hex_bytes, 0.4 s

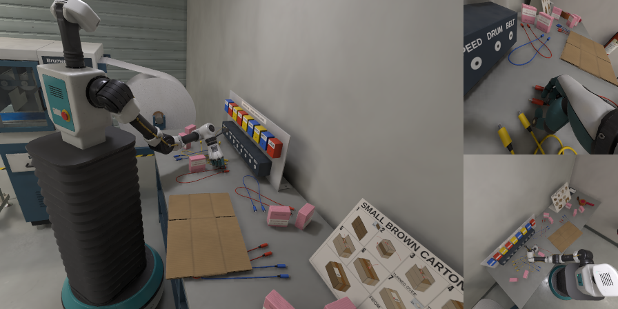R 17 751 1258, 31 95 9, 25 1 -97, 13, tips 17 27 107, 18 67 108, 6 43 74, -10 40 66, -21 39 60. Base. Camera 764, 4 47 88, 100 -9 0

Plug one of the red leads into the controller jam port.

7C584A8B97F97FC81CDC2800800800800800800800800800800800800800800800800800800
